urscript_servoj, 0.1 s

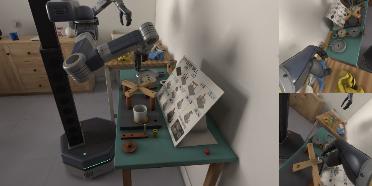R joints 104 76 -69 93 121 -108 -75, 279 -410 977, 0 11 -99, 25 96 11, 0, tips 16 38 124, 24 50 125, 6 54 125, -10 43 56, -22 42 51. L joints 61 94 -56 95 113 -89 -22, 441 206 1100, 0 0 -100, -45 89 0, 40, tips 15 -19 124, 24 -74 125, 7 -74 125, -10 -40 66, -21 -39 60. Torso joints 518. Base. Camera -42 -1138 1301, 35 78 -51, 91 -41 -1
servoj([1.8188, 1.3184, -1.1964, 1.6277, 2.1199, -1.8830, -1.3086]) # right
rq_move(255) # right
set_thumb([0.016, 0.038, 0.124]) # right
set_index([0.024, 0.050, 0.125]) # right
set_middle([0.006, 0.054, 0.125]) # right
set_ring([-0.010, 0.043, 0.056]) # right
set_little([-0.022, 0.042, 0.051]) # right
servoj([1.0700, 1.6364, -0.9840, 1.6509, 1.9709, -1.5514, -0.3845]) # left
rq_move(149) # left
set_thumb([0.015, -0.019, 0.124]) # left
set_index([0.024, -0.074, 0.125]) # left
set_middle([0.007, -0.074, 0.125]) # left
set_ring([-0.010, -0.040, 0.066]) # left
set_little([-0.021, -0.039, 0.060]) # left
set_torso([0.518])
set_base([0.000, 0.000, 0.0000])

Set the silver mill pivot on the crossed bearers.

servoj([1.7843, 1.3246, -1.1953, 1.6008, 2.1240, -1.9209, -1.3536]) # right
rq_move(254) # right
set_thumb([0.015, 0.047, 0.121]) # right
set_index([0.023, 0.048, 0.124]) # right
set_middle([0.006, 0.045, 0.120]) # right
set_base([0.000, 0.000, -0.0002])
